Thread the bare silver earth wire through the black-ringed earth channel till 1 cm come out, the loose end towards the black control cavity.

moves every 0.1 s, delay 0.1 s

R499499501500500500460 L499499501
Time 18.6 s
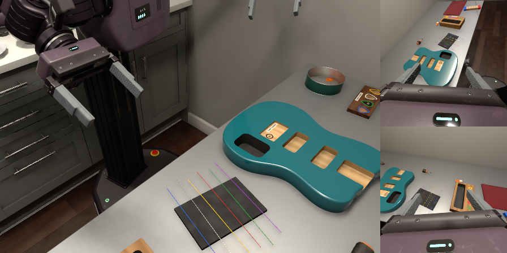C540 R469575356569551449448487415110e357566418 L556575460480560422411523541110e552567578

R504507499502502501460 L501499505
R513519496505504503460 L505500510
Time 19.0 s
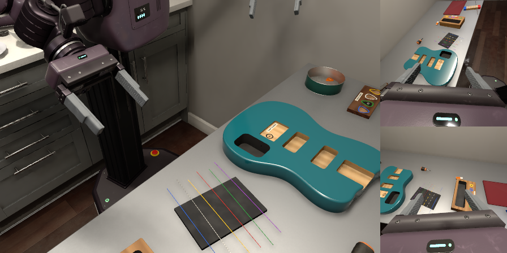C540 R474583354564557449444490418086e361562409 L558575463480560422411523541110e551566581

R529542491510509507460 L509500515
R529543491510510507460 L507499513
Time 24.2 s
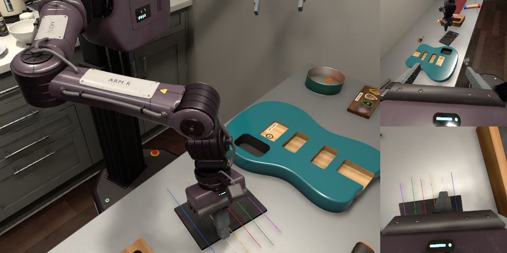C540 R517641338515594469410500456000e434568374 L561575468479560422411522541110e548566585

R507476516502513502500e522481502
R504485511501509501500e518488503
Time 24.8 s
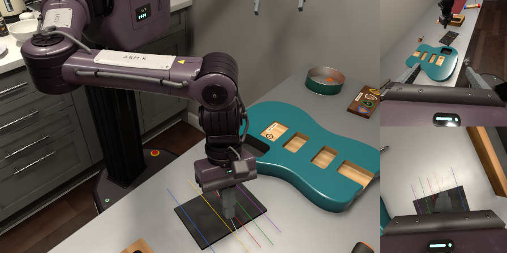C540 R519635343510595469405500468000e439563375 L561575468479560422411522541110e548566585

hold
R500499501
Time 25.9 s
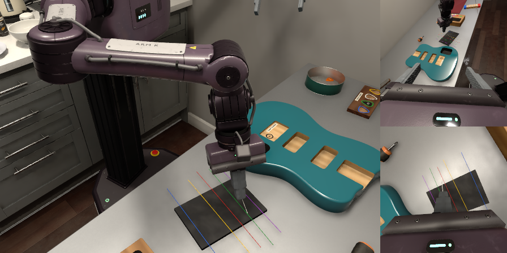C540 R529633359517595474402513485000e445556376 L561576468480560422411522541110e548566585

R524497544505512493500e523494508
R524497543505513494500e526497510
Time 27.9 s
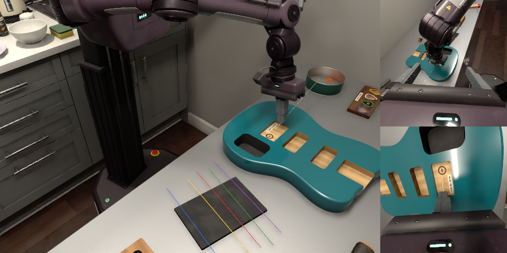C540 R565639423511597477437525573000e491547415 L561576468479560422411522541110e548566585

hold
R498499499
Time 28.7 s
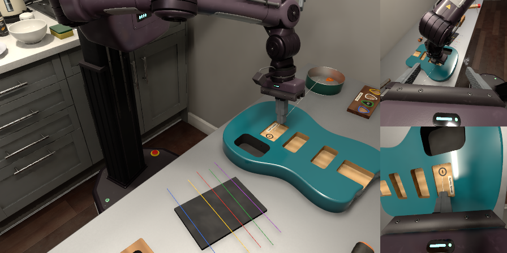C540 R565639422511597477437524573000e491547415 L561575468479560422411522541110e548566585

hold
R496502498
R494504496
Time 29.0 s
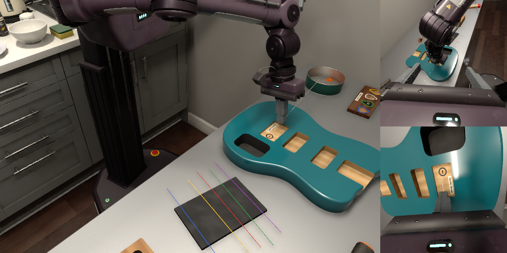C540 R565639422511597477437525573000e491547415 L561575468479560422411522541110e548566585

R494503496
R495502497
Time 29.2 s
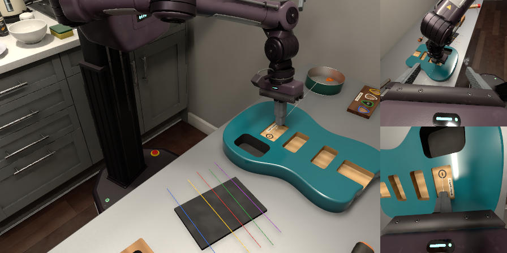C540 R563640421511597477437525573000e490548413 L561575468479560422411522541110e548566585

hold
hold
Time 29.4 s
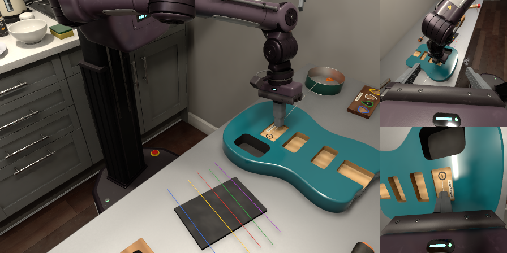C540 R563640421511597477437525573000e490548413 L561575468479560422411522541110e548566585

hold
hold
hold
R498499500
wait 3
R497500499
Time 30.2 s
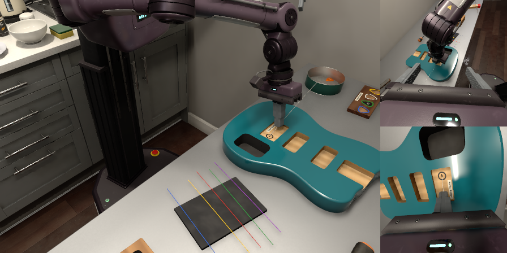C540 R563640421511597477437525573000e490548413 L561575468479560422411522541110e548566585

R496501497
R495501496
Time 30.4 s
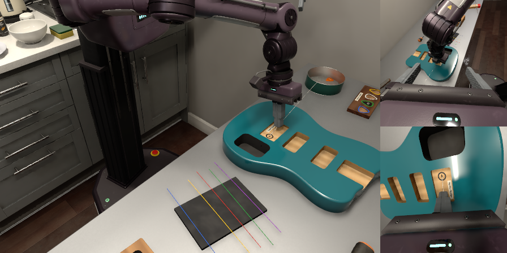C540 R563640421511597477437525574000e490548412 L561575468479560422411522541110e548566585

R493501495
R492502493
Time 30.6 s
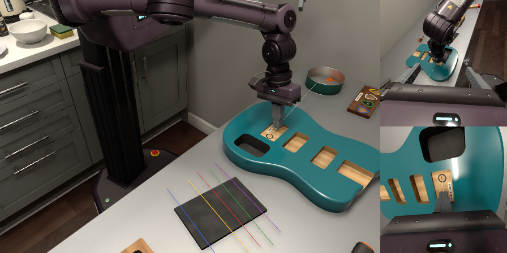C540 R561641419511597477437524573000e489548411 L561575468479560422411522541110e548566585

R492502492
R492502494
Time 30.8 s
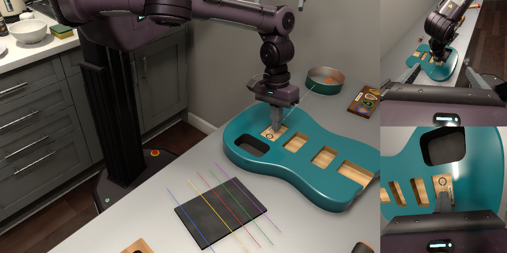C540 R560641418511597477437525573000e488548410 L561575468479560422411522541110e548566585

R493502495500500500510
R495501497500500500508
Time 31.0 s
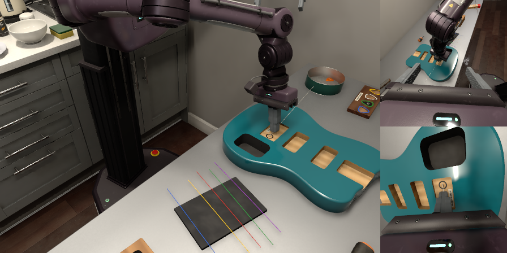C540 R559642417511597477437525573000e487548408 L561575468479560422411522541110e548566585

hold
hold
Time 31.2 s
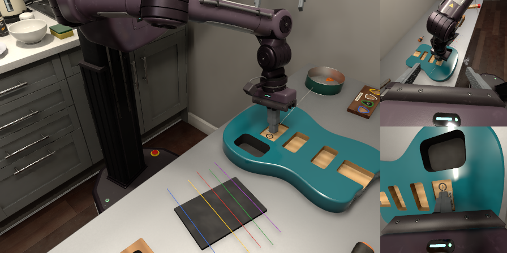C540 R559642416511597477437525573010e487548407 L561575468479560422411522541110e548566585

R500499501
R505498506499499500500
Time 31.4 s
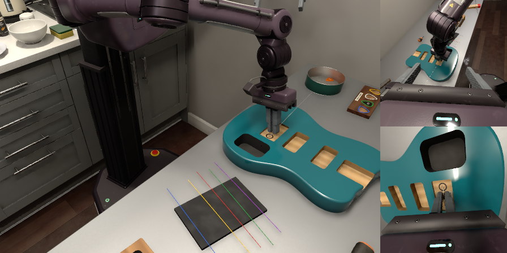C540 R559642416511597477437525574006e487548407 L561575468479560422411522541110e548566585

R510498512499498500500
R511498514
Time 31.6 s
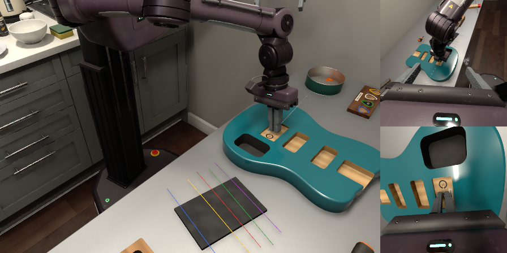C540 R561642419511597476436525572006e489548411 L561575468479560422411522541110e548566585

R509498511499499499500
R504498506
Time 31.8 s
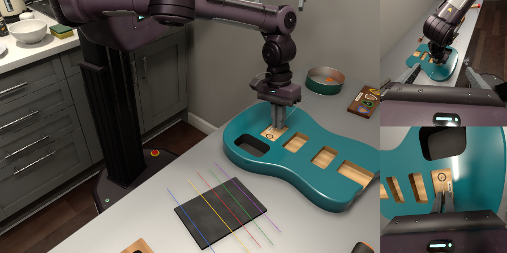C540 R564642422511596476435526572006e491549414 L561576468479560422411522541110e548566585

hold
hold
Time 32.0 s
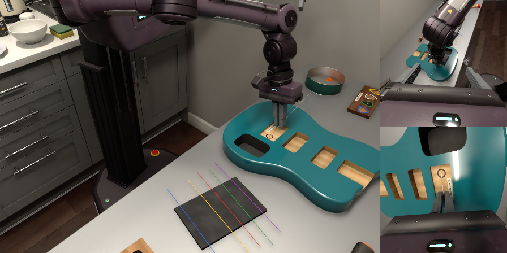C540 R564642422512596475435526572006e491549414 L561575468479560422411522541110e548566585

hold
hold
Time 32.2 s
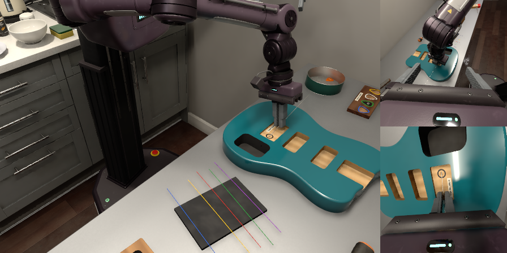C540 R564641422512596475435526572006e491549414 L561575468479560422411522541110e548566585

hold
hold
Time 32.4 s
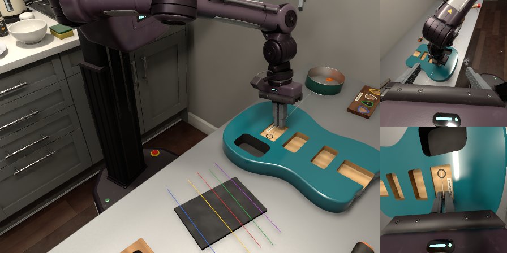C540 R564641422512596475435526572006e491549414 L561575468479560422411522541110e548566585

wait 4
R499500500500500500494
hold
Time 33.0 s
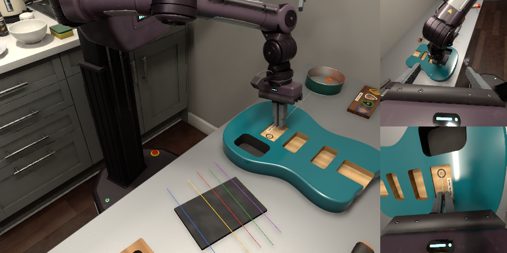C540 R564642422512596475435526572006e491549414 L561575468479560422411522541110e548566585

R498499500
hold
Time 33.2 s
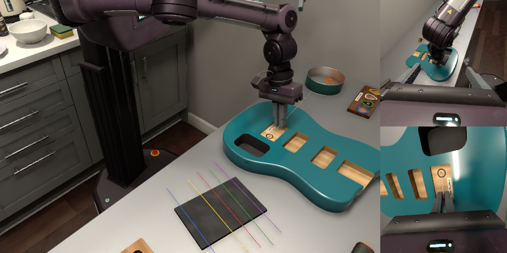C540 R564642422512596475435526572006e491549414 L561575468479560422411522541110e548566585

hold
hold
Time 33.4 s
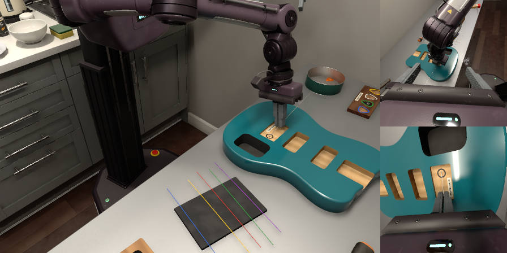C540 R564642422512596475435526572000e491549414 L561575468479560422411522541110e548566585

R497500499501500500500
R495500497502500499500
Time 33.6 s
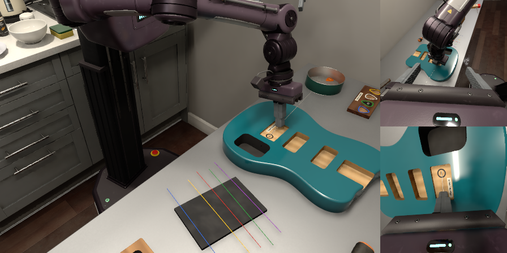C540 R564642422512596475435526572000e491549414 L561575468479560422411522541110e548566585

R493500494502500498500
R492500492502500498500
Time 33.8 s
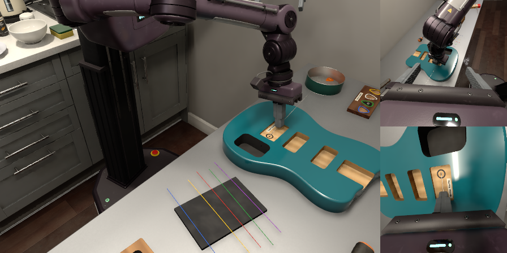C540 R564642422512596477435525572000e490549413 L561575468479560422411522541110e548566585

R492501492503500498500
R492501493503500498500e492498488
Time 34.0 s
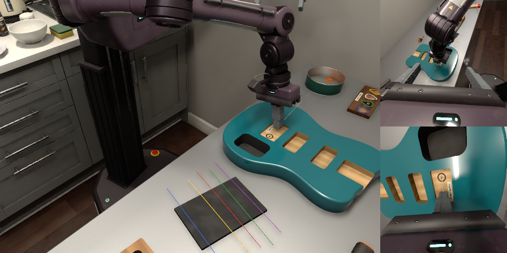C540 R562642420514597479436525572000e487549407 L561575468479560422411522541110e548566585

R492500494502500498500
R494499495502500498500
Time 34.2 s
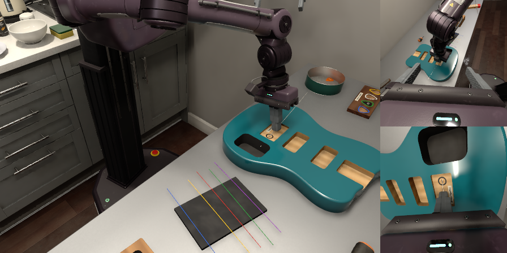C540 R560642418515597481436525573000e485548405 L561575468479560422411522541110e548565585

R496500497
hold
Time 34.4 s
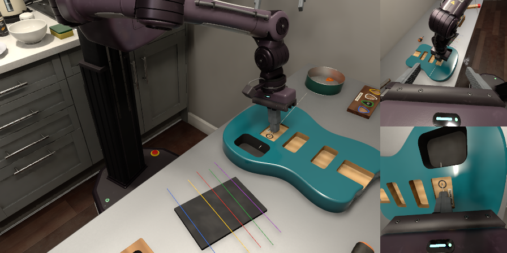C540 R559642417517597482436525573000e484548403 L561575468479560422411522541110e548565585

R498499500
hold
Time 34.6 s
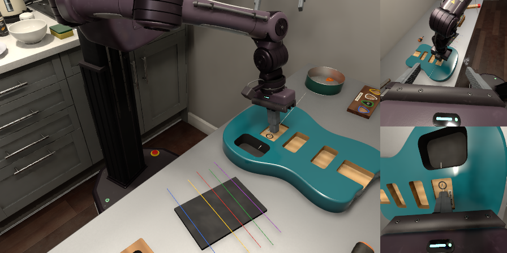C540 R559642417517597482436525573000e484548403 L561576468479560422411522541110e548565585

hold
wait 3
R499499499500500500510
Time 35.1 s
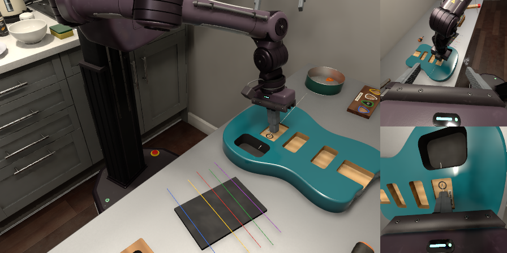C540 R559642417517597482436525573000e484548403 L561575468479560422411522541110e548565585

R498499499500500500508
R498500500
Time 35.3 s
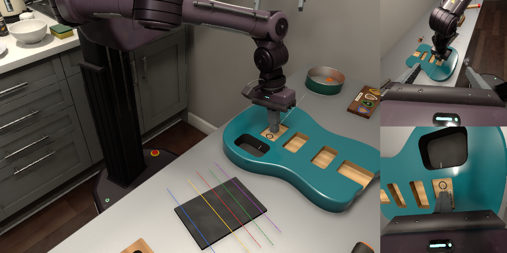C540 R559642417517597482436524573000e484547403 L561575468479560422411522541110e548565585

hold
R499498500500500500504
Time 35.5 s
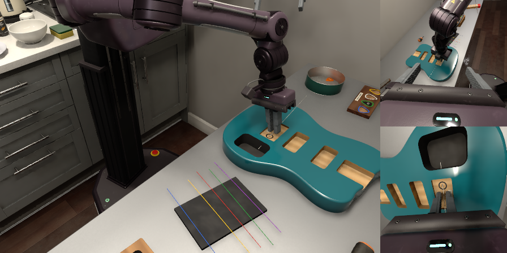C540 R559642417517597482436524573007e484548403 L561575468479560422411522541110e548565585

R498487500501499499500
R496474501501499498534
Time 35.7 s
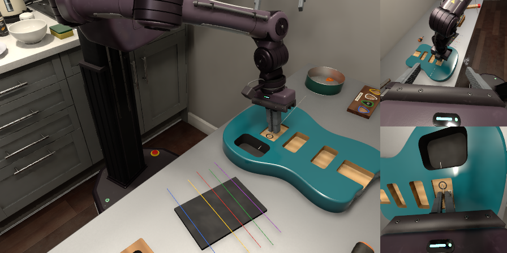C540 R559640417517597483436524573006e483547403 L561576468479560422411522541110e548565585

R490463502503499495500
R485458504505498492500
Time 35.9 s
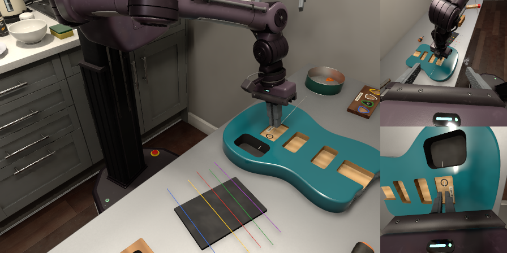C540 R559635418519597483436525573013e482545402 L561576468479560422411522541110e548565585

R483464504506497490500e467484474
R484474505506497490500
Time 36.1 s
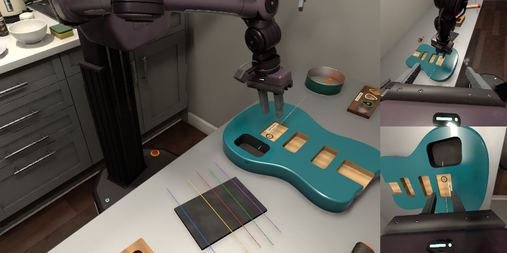C540 R555626418526596488437527573040e475541396 L561575468479560422411522541110e548565585

R489486503504498494500
hold
